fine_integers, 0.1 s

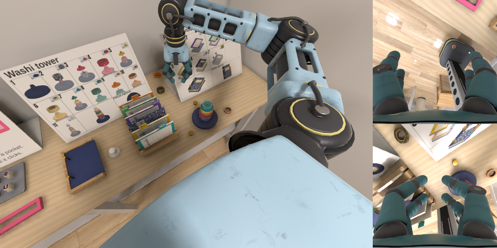R 466 -306 180, 1 -1 -100, -64 -77 0, 23, tips 19 -20 131, 19 19 130, -19 20 130, -19 -20 130. L 268 433 249, -1 1 -100, 34 -94 -1, 112, tips 19 66 131, 19 -66 131, -19 -66 131, -19 66 131. Base. Head -40 59. Camera 105 -44 557, 40 -33 -86, -64 -77 0
46646,-30592,18047,29418,-10727,240,2267,1882,-1976,13073,1857,1911,13035,-1857,1998,13046,-1857,-2011,13045,26777,43257,24872,-30876,-5432,69,11170,1856,6610,13104,1857,-6608,13104,-1857,-6609,13104,-1857,6613,13102,0,0,0,-6985,10244

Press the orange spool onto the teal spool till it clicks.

53555,-28884,20420,28700,-11541,1788,2476,1882,-2123,13144,1857,2069,13110,-1857,2056,13123,-1857,-2071,13122,26751,43277,24871,-30881,-5434,71,11170,1856,6610,13104,1857,-6609,13104,-1857,-6609,13104,-1857,6613,13101,-13,-15,-2,-6977,10244
